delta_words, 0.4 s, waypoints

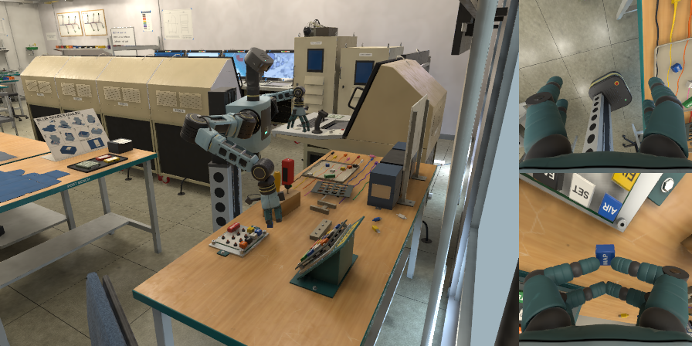R 53 638 1174, 21 98 -2, 7 0 100, 11, tips 19 -14 108, 19 14 109, -19 5 108, -19 -5 108. L 234 506 2162, 0 100 0, 70 0 -71, 112, tips 19 66 131, 19 -66 131, -19 -66 131, -19 66 131. Base. Camera 703, 0 35 94, 100 1 0

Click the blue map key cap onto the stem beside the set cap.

R left 60 away 10 ccw 36 close 11t500506496i500490493m500492493r500509494 L right 1 B500500500
